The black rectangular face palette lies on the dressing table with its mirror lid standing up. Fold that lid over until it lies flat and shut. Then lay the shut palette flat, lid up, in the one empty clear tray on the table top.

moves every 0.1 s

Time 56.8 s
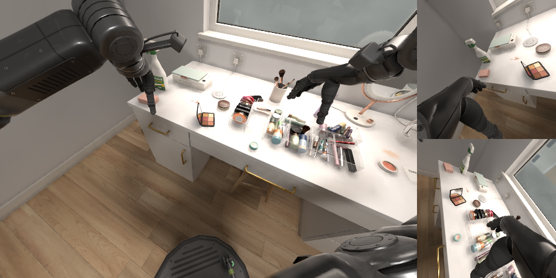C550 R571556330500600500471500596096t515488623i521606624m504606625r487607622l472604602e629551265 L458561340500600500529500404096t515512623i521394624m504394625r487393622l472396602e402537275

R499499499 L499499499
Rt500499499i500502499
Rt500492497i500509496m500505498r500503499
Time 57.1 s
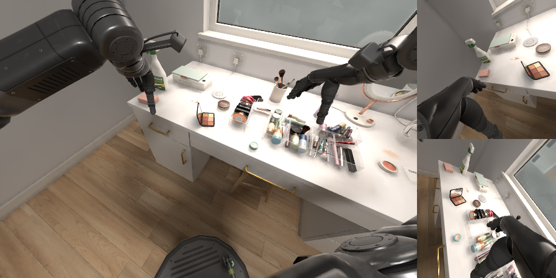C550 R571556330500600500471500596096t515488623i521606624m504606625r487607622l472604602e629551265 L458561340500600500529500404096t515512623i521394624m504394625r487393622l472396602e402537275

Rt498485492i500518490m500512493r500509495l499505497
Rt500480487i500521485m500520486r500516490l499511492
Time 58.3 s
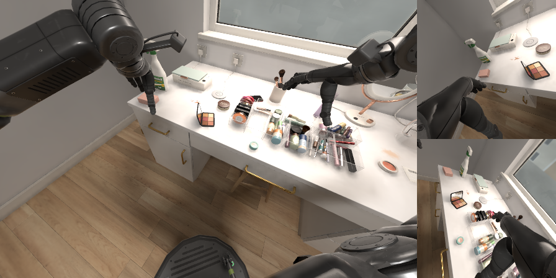C550 R568557330492600498474500596096t515463606i521630607m504631608r487631604l470623586e629551265 L458561340500600500529500404096t515512623i521394624m504394625r487393622l472396602e402537275

R476502502494505520500e498512504
R471501503492507524500e498512504
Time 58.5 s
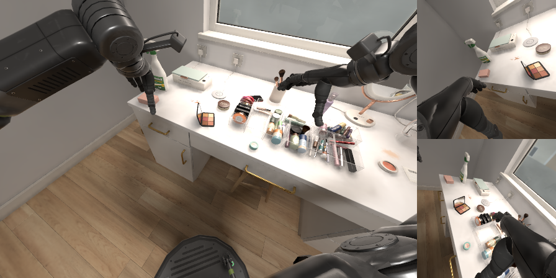C550 R563558331479598495477500597096t515463606i521630607m504631608r487631604l470623586e629553266 L458561340500600500529500404096t515512623i521394624m504394625r487393622l472396602e402537275

R466499503490508528500e497513505
R462496503487509532500e496514506
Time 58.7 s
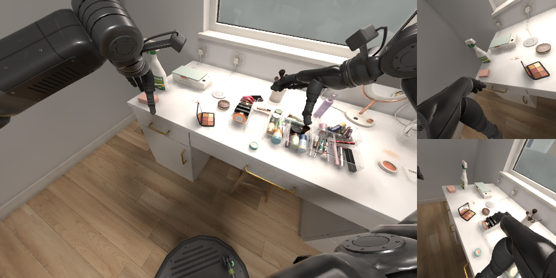C550 R556558332460591490482503598096t515463606i521630607m504631608r487631604l470623586e628555266 L458561340500600500529500404096t515512623i521394624m504394625r487393622l472396602e402537275

R459492503483510535500e495516508
R458488504479511538500e494517509
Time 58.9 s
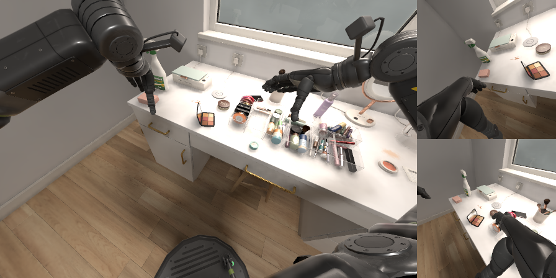C550 R547556332439578484487511599096t515464606i521630607m504631608r487631604l470623586e627558268 L458561340500600500529500404096t515512623i521394624m504394625r487393622l472396602e402537275

R458484506475512540500e492518511
R458480507470512542500e491519513
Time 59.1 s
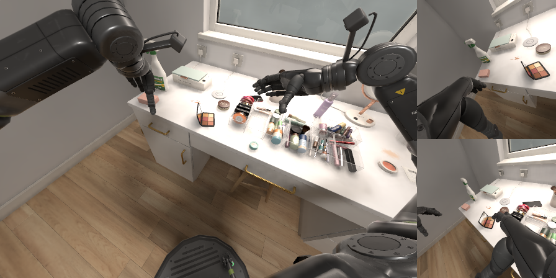C550 R538553333419554478490524597096t515463606i521630607m504631608r487631604l470623586e626561270 L458561340500600500529500404096t515512623i521394624m504394625r487393622l472396602e402537275

R460475510466511543500e490517514
R463474513461510543500e489517515
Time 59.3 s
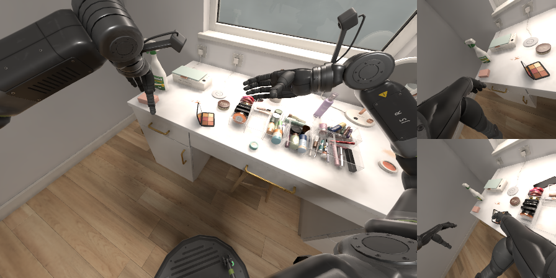C550 R529547335406523476488543590096t515464606i521630607m504631608r487631604l470623586e624564273 L458561340500600500529500404096t515512623i521394624m504394625r487393622l472396602e402537275

R466472517457509543500e487513517
R469475520453508542500e487512518
